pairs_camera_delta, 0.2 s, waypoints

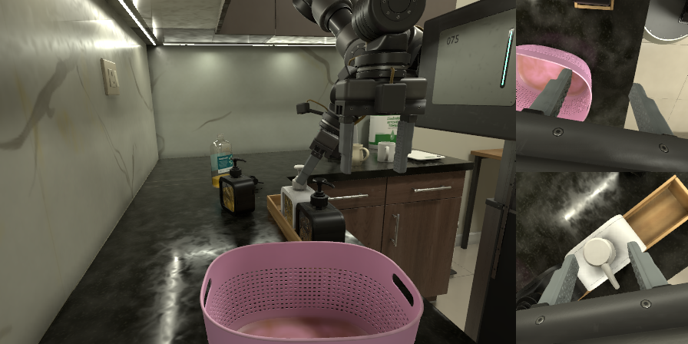R 108 7 695, -46 82 34, 25 -25 94, 60. L 172 -11 435, 1 97 24, 100 -2 2, 70. Camera 331, -3 -97 -25

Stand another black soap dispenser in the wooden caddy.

R: position x=-20 y=-22 z=+3 rotation rx=+0.3 ry=+3.8 rz=-2.5 | L: position x=+0 y=+0 z=+0
